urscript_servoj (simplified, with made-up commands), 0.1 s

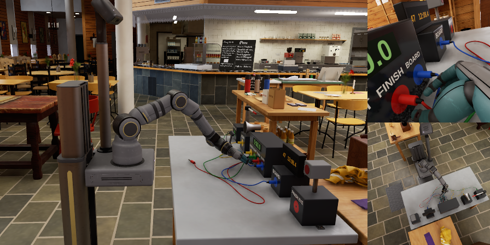R joints -23 60 3 81 86 -59 27, 647 97 46, 86 0 -50, 0 -100 0, 15, tips 12 20 104, 13 58 105, 6 37 62. Torso joints 525. Base. Camera 208 -1354 588, 7 97 -23, 100 -7 2
servoj([-0.4089, 1.0417, 0.0561, 1.4165, 1.5050, -1.0307, 0.4691])
rq_move(206)
set_thumb([0.012, 0.020, 0.104])
set_index([0.013, 0.058, 0.105])
set_middle([0.006, 0.037, 0.062])
set_torso([0.525])
set_base([0.000, 0.000, 0.0000])

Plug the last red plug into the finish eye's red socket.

servoj([-0.4242, 0.9272, 0.0553, 1.5679, 1.4800, -1.0369, 0.5195])
rq_move(207)
set_index([0.012, 0.058, 0.105])
set_base([0.000, 0.000, 0.0001])
